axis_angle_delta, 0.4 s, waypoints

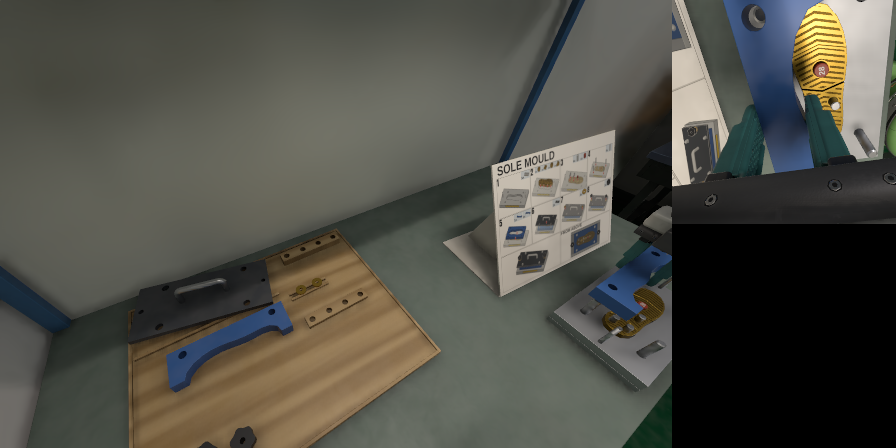R 439 -532 119, 0 0 -100, -99 11 0, 39. Base. Head -35 42. Camera 511 147 539, 61 -42 -67, -57 -82 0

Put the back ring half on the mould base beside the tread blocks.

position: -0.1 -0.1 -1.0; rotation: 0.42 0.58 0.69 0.7; gripper: 2.9
base: 0.0 0.0 0.0
head: 0.1 0.0
